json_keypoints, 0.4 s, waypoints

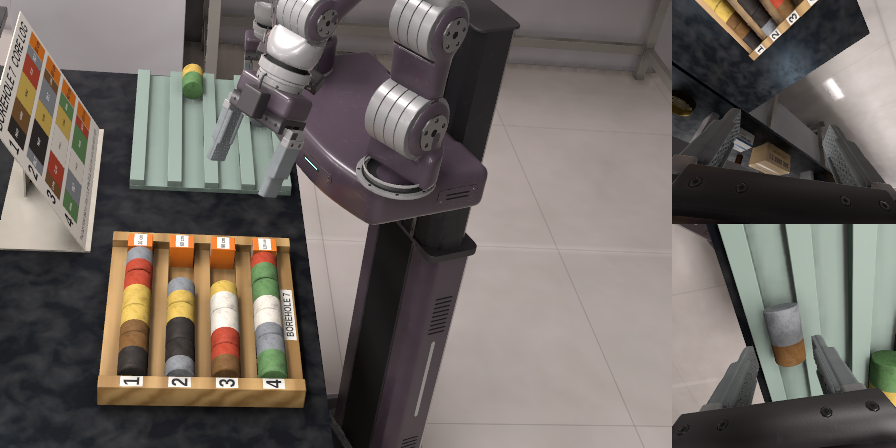R -17 -483 940, 1 1 -100, 94 -34 1, 61. L 377 296 1295, 37 13 -92, -32 95 0, 94. Base. Camera 884 1377 2080, -42 -69 -58, -89 44 13
{"right": {"points": [-18.4, -483.8, 1060.4, -55.6, -469.1, 940.2, 20.9, -497.2, 940.6]}, "left": {"points": [331.8, 281.0, 1405.4, 358.2, 350.2, 1295.0, 395.0, 242.3, 1295.1]}, "base": [0.0, 0.0, 0.000]}

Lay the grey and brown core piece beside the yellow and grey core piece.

{"right": {"points": [-18.9, -483.5, 1058.4, -57.8, -469.0, 938.6, 18.6, -497.2, 938.1]}, "left": {"points": [333.0, 281.4, 1405.1, 359.2, 350.5, 1294.7, 396.0, 242.6, 1294.7]}, "base": [0.0, -0.1, 0.000]}
